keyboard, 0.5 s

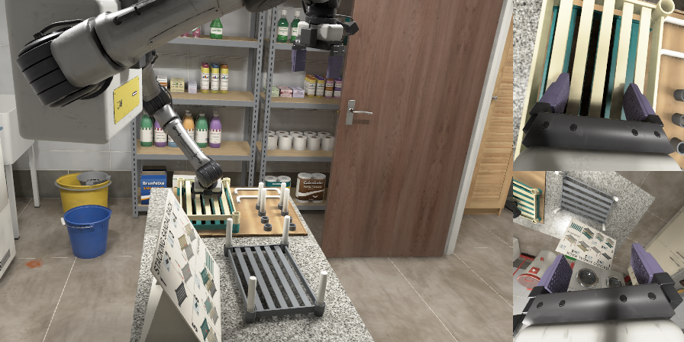R 148 131 1086, 1 100 2, 69 1 -72, 94. L -145 684 1600, -11 73 68, 99 0 16, 84. Base. Camera 1567, 2 34 94, 100 -7 0

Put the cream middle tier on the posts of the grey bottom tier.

L> d44 r76 s19 x10
